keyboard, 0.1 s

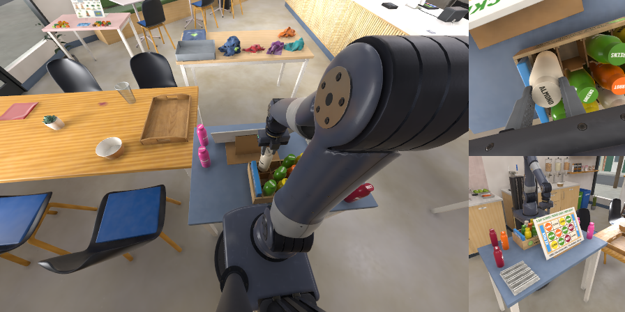R 144 549 375, 0 100 0, 100 0 8, 35. Base. Head -6 57. Camera 1602, 0 84 54, 100 0 0

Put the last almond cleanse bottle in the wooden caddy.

> f12 x35
